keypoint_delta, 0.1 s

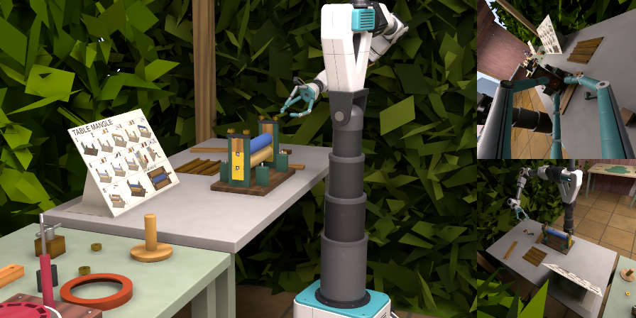R 192 435 2629, -61 32 -72, 8 94 34, 38, tips 0 -25 199, 22 13 199, -22 13 200. Base. Camera 634, 0 24 97, 100 1 0

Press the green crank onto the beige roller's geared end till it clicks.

R500524500501503502500495498t500500501i500500501m500500500 B500500500
